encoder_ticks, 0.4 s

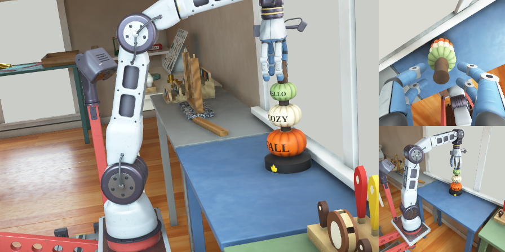R joints 11 8 73 0 100 107, 749 -87 271, -1 1 -100, -47 -89 0, 60, tips 18 -38 146, 18 38 147, -18 38 146, -18 -38 146. Torso joints 76. Camera 315 -1431 512, 13 96 -25, 98 -16 -11
2175,2133,2879,2052,3184,3262,60,18,-38,146,18,38,147,-18,38,146,-18,-38,146,76

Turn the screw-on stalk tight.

2174,2149,2807,2052,3240,3262,60,18,-38,147,18,37,147,-18,38,146,-18,-38,146,76
